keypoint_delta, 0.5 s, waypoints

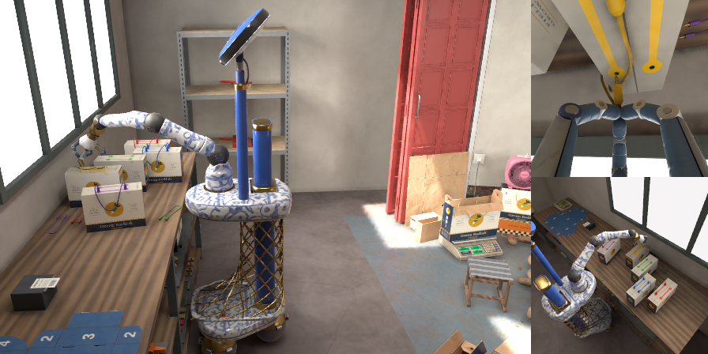R -979 793 2334, -60 80 8, -52 -31 -80, 2, tips 0 -7 133, 7 6 134, -9 5 128. Base. Camera 1039, 0 36 93, 100 1 0

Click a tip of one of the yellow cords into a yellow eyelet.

R491510502497499496502501504t500507495i490493492m500500500 B500500500
